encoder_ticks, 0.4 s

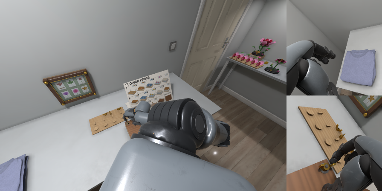R joints -43 32 6 120 25 -41 13, 318 -448 86, 0 0 -100, 98 -18 0, 25, tips 17 19 123, 26 77 125, 6 44 75, -13 40 66. L joints 67 74 -29 132 78 -101 67, 497 162 577, 0 0 -100, -100 0 0, 96, tips 17 13 122, 29 -106 123, 6 -107 125, -18 -107 121. Torso joints 813. Base. Head -70 45. Camera 79 -76 771, 25 -67 -70, -94 -35 0
1553,2413,2116,3418,2327,1581,2200,25,17,19,123,26,77,125,6,44,75,-13,40,66,2815,2885,1718,3548,2940,901,2816,96,17,13,122,29,-106,123,6,-107,125,-18,-107,121,813,0,0,2048,1255,2555

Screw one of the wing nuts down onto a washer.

1546,2421,2131,3458,2328,1547,2216,24,17,18,123,26,75,125,6,44,75,-13,41,66,2815,2886,1718,3548,2940,901,2816,96,17,13,122,29,-106,123,6,-107,125,-18,-107,121,813,0,0,2048,1256,2555
